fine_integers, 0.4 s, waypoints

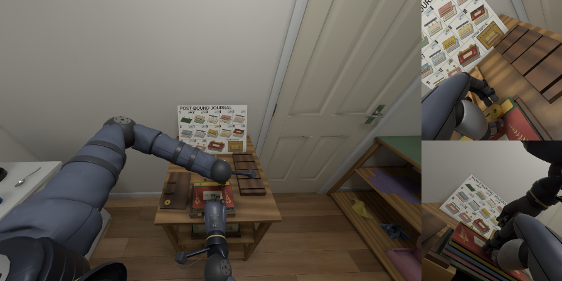R 398 121 77, 68 25 -69, 65 24 73, 0, tips 13 48 121, 22 51 126, 3 52 126, -12 51 122, -28 53 109. L 507 96 91, 0 -1 -100, -97 -22 0, 29, tips 15 -25 124, 24 -69 125, 6 -69 126, -10 -40 66, -22 -39 59. Base. Camera 130 27 631, 74 25 -63, 32 -95 0
39769,12077,7686,14463,20822,8948,0,1274,4839,12124,2176,5081,12570,337,5226,12587,-1247,5087,12159,-2752,5282,10943,50724,9570,9125,24514,-19555,38,2933,1487,-2460,12415,2362,-6906,12536,621,-6879,12559,-1008,-4016,6606,-2170,-3881,5914,0,0,0

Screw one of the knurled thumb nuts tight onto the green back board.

39871,12044,7390,14496,20851,8882,0,1580,4820,12173,2110,4676,12414,421,4829,12501,-1246,5094,12158,-2755,5333,10947,50841,9592,8927,30750,-6361,-63,2990,1500,-2449,12418,2433,-6964,12540,620,-6885,12556,-1013,-3940,6562,-2150,-3912,5923,-3,0,-2
